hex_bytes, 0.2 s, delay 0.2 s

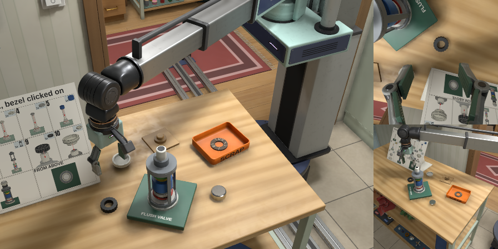R -187 843 810, 0 100 0, -72 0 -70, 70. Camera 1021, 1 66 75, 100 -1 0

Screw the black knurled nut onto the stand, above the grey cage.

7DB814A068117F03E544D
